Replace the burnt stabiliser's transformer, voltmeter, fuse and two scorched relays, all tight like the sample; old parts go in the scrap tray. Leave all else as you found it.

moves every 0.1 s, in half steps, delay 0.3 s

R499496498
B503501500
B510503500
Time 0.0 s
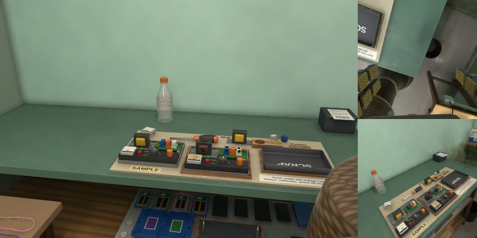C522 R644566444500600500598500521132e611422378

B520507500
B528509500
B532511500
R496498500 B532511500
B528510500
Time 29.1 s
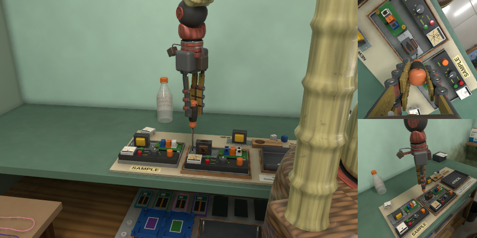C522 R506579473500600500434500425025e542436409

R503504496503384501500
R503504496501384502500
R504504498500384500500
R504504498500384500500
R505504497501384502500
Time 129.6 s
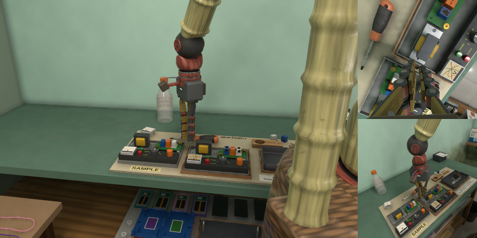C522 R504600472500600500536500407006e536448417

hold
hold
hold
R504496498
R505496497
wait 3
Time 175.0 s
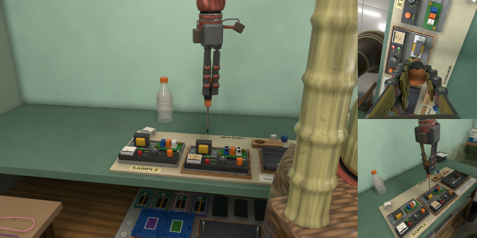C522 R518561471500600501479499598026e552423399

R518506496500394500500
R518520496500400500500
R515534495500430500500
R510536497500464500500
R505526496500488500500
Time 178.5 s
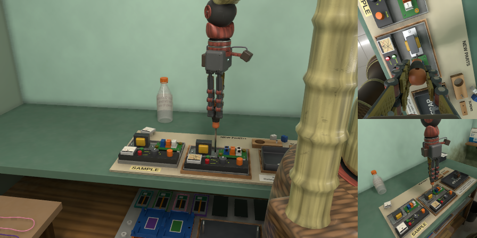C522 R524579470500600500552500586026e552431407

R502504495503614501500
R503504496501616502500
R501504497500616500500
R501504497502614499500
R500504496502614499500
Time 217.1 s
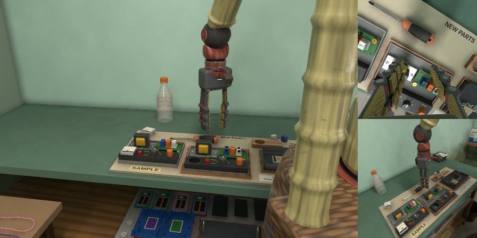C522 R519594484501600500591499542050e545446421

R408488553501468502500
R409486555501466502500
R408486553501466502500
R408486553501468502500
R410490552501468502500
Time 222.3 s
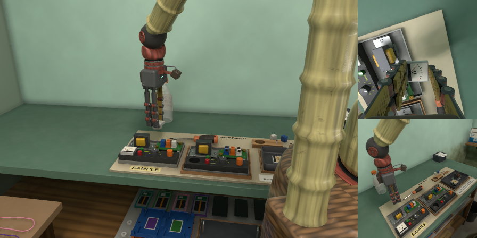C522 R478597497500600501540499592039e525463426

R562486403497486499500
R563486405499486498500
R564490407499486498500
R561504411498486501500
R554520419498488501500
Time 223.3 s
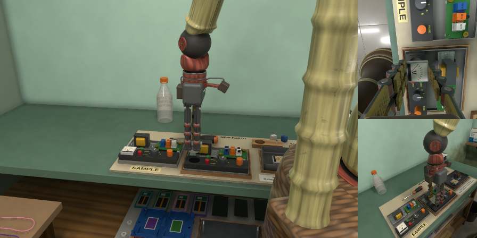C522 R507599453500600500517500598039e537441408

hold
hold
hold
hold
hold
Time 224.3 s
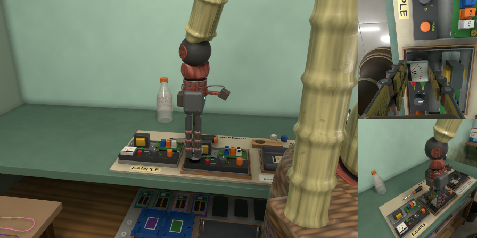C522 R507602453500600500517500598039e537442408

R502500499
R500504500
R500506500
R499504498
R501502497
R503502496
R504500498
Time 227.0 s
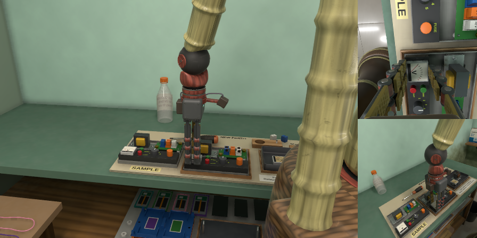C522 R506607454500600500517500598039e535447411

hold
R502490499
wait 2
R502492499500500500510
R502496499
hold
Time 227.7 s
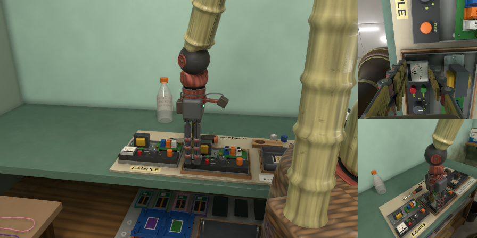C522 R506607454500600500517500598039e535446411

hold
hold
hold
hold
hold
hold
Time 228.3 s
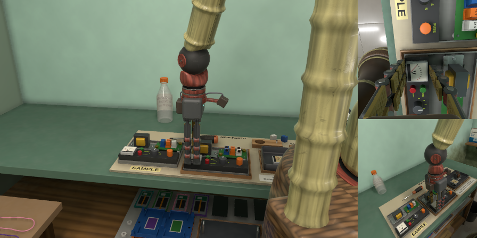C522 R506607454500600500517500598049e535446411

R507474497500512500500
R512454497501528502475
R522446496501562502500
R531458492500592500500
R536470492500610500500
R534480492500614500500
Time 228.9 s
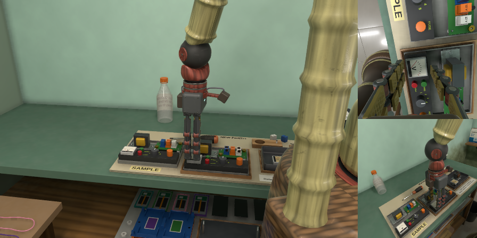C522 R508601453500600500537500593049e538441408

R536486492499614498500
R534486492499614498500
R536484492500614500500
R537486489500614500500
R536484492500614500500
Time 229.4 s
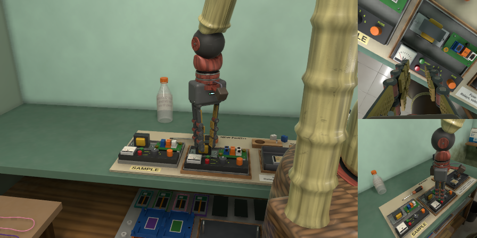C522 R516596452500600500598500522025e544436405

R536486492500614500500
R536486492500616500500
R536486492500616500500
R535484490499614498500
R536484492499614498500
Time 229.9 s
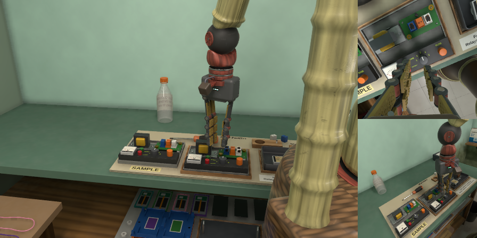C522 R525593450499600500572501430024e549433403

R536484492500614500500
R536488492500614500500
R536492492502614499500
R533500491499610498500
R527514491499584498500
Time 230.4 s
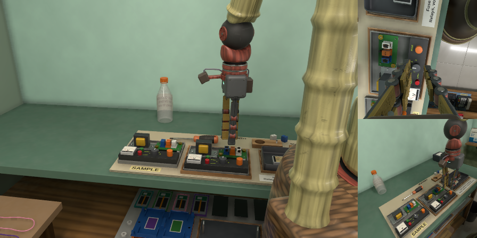C522 R534590449499600500481500402025e555430401

R516526497500554500500
R510522497500526500500
R504510500500512500500
R504498498
hold
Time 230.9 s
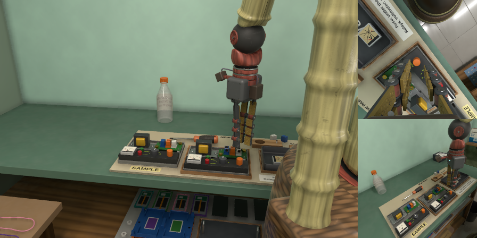C522 R539594447500600499426499433025e556432403

hold
R502496499
hold
hold
R502512499
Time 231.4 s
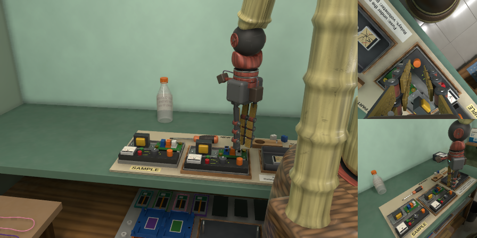C522 R539594447500600500425500434025e556432403

R502528499
R503542496
R501546497
R502542499
R502532499
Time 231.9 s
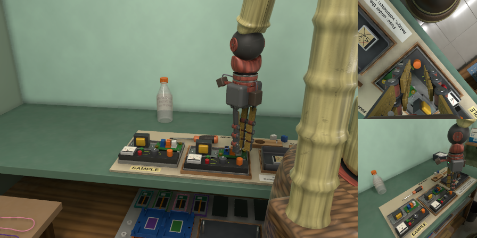C522 R539599448500600499425499434025e555435407

R503516496
R503504496
hold
R502496499502500499475
hold
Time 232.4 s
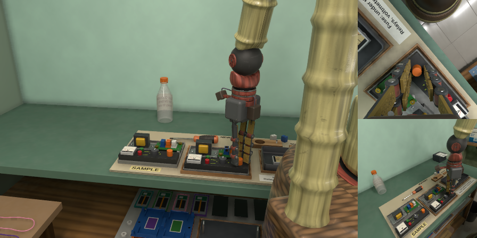C522 R539607448500600499425499434024e553440411

hold
hold
hold
hold
hold
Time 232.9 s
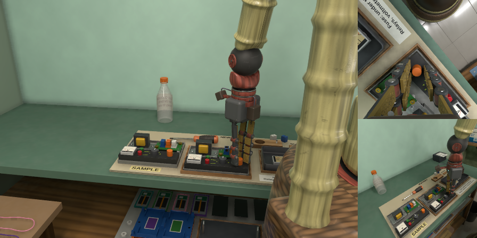C522 R539607448500600500425500434023e553440411

hold
hold
hold
hold
hold
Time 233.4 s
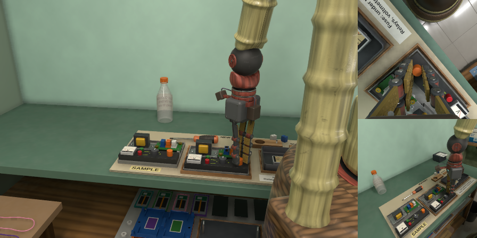C522 R539607448500600500425500433016e553440411

R503496496500500500500
hold
hold
hold
R503496496500456500500
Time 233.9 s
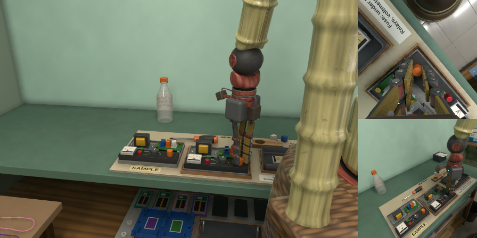C522 R539607448500600500425500433015e553440411

R503496496500412500500
R503496496500386500500
R504496498500384500500
R505496497500384500500
R505496497500386500500
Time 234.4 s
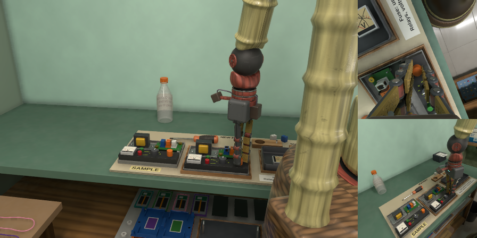C522 R539607448500600500455500411015e553440411

R504496500500386500500
R504496500500386500500
R504496500500384500500
R505496502500384500500
R505496502500386500500
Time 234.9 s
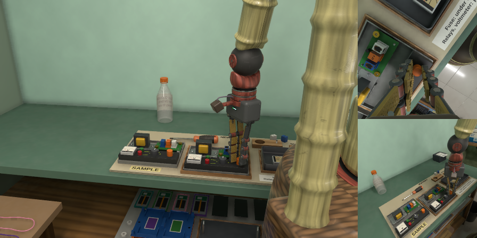C522 R539606447500600500559500419015e553440411

R504496503500386500500
R504496503500386500500
R504496503500386500500
R502496504500386500500
R502496504500384500500
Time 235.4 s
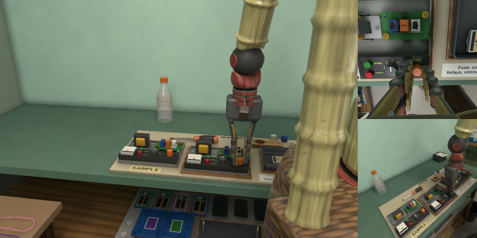C522 R539606447500600500600500496015e553440411

R502496504500384500500
R501496502500386500500
R501496502501386502500
R499496503501384502500
R499496503501384502500
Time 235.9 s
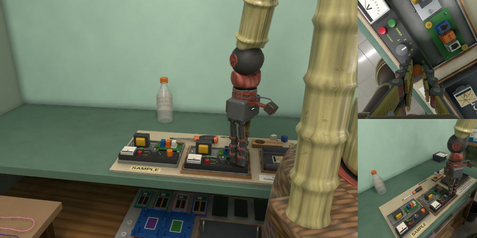C522 R539606447500600500550500587015e553440411

R498496501501386502500
R498496501501386502500
R498496501501384502500
R500496500500384500500
R499496498498386501500
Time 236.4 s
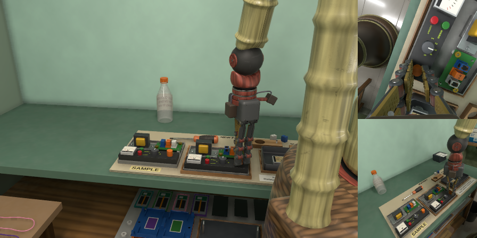C522 R539606448500600500455500589015e553440411

R499496498498386501500
R499496498498392501500
R501496497498428501500
R501496497500470500500
hold
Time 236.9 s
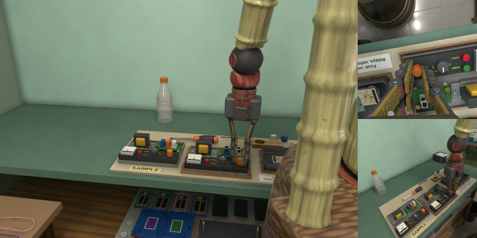C522 R539606448500600500401500512015e553440411

hold
R504496498500500500500
hold
hold
hold
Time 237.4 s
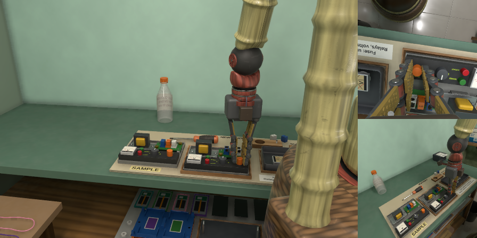C522 R539606448500600500400500498015e553440411

R502496499500500500510
R502496499500500500507
hold
hold
hold
hold
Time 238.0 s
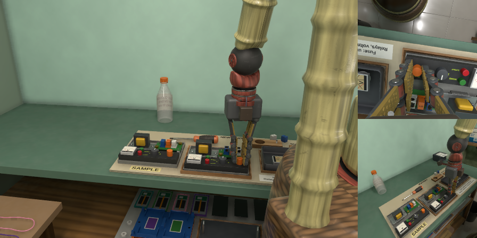C522 R539606448500600500400500498015e553440411

R503498496500504500500
R501498497500536500500
R501498497500578500500
R502496499501606502500
R502496499501614502500
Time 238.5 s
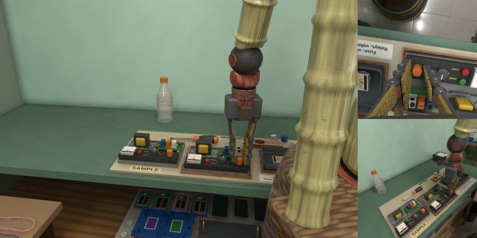C522 R539606448500600500400500501022e553440411

R504496500500616500500
R504498500500616500500
R504498498500616500500
R502498499500614500500
R502496499500614500500
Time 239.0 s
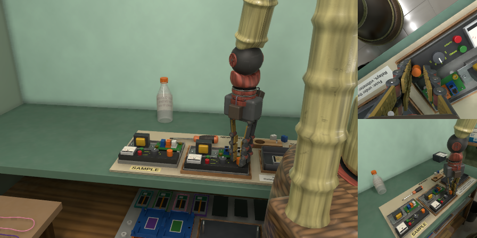C522 R539606448500600500432500573022e553440411

R504496498500614500500
R505496497500616500500
R504496498500616500500
R504496498500616500500
R503498496500614500500
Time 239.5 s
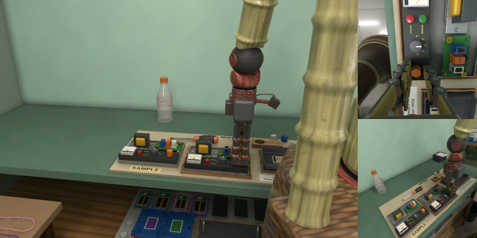C522 R539606448500600500524500597022e553440411

R503498496500614500500
R501498497500614500500
R501496497500616500500
R503496496500616500500
R503496496500616500500
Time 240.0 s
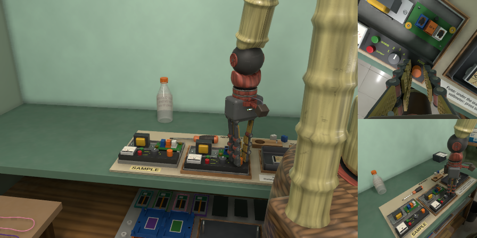C522 R539606448500600500595500533022e554440411

R503498496500614500500
R501498497500614500500
R502498499500614500500
R502496499500616500500
R501496497500616500500
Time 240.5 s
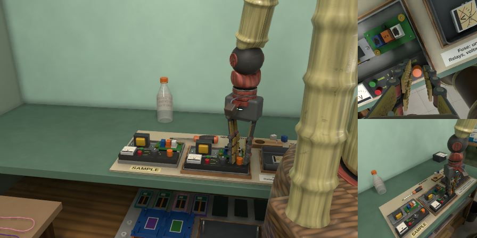C522 R539606447500600500579500438022e553440411

R501496497500614500500
R501496497500614500500
R502498499500614500500
R502498499502612499500
R502498499502580499500
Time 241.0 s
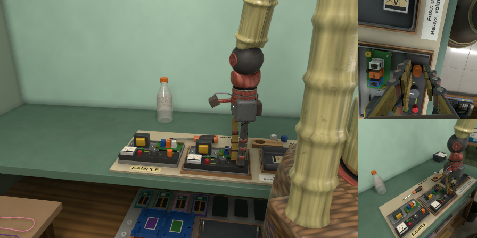C522 R539606447500600500491500400022e553440411

R502496499500538500500
hold
R502496499500500500478
hold
hold
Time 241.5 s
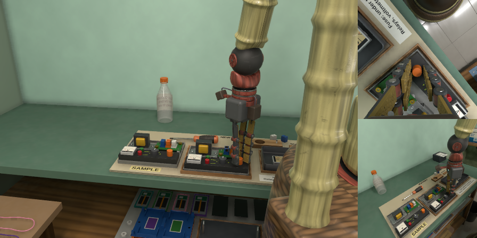C522 R539606448500600500425500434022e553440411

hold
hold
hold
hold
hold
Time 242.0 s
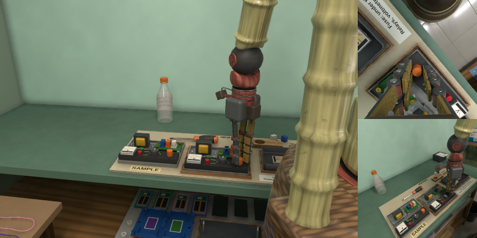C522 R539606448500600500425500434017e553440411

hold
hold
R504498498500496500500
R503498496500464500500
R503496496500422500500
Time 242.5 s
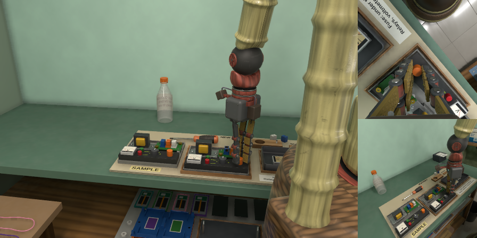C522 R539606448500600500425500433016e553440411

R503496496500394500500
R504496498500386500500
R504496498500386500500
R504496498500384500500
R504496500501384502500
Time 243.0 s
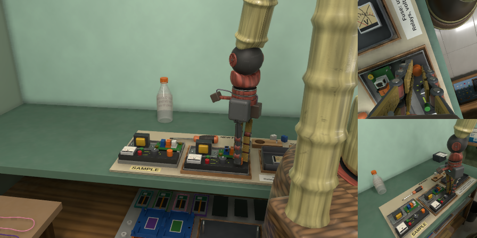C522 R539606447500600500470500405015e553440411

R504496500501386502500
R504496500501386502500
R504496500500384500500
R505496502500384500500
R504496503501386502500
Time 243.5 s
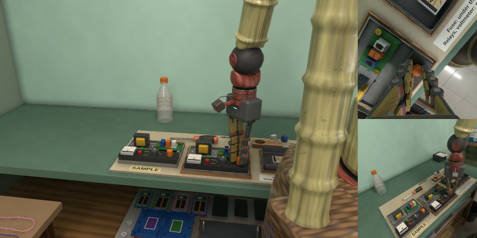C522 R539606447500600500564500423015e553440411

R504496503501386502500
R504496503501386502500
R504496503501384502500
R501496502501384502500
R501496502500384500500
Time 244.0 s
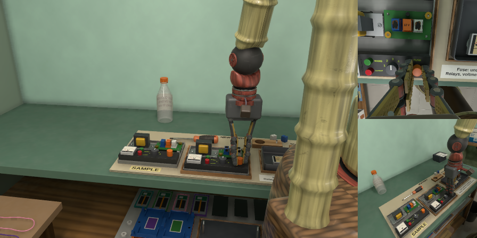C522 R539606447500600500599500511015e553440411

R501496502500386500500
R501496502501386502500
R501496502501386502500
R500496500501386502500
R500496500503384501500
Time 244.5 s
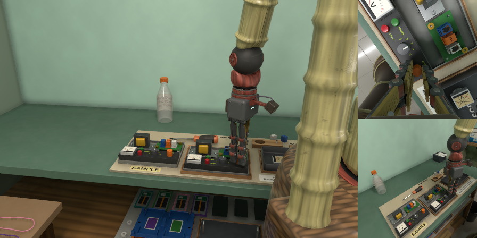C522 R539606448500600499553501585015e553440411

R500496500503384501500
R500496500501386502500
R500496500500386500500
R499498498500386500500
R501498497501384502500
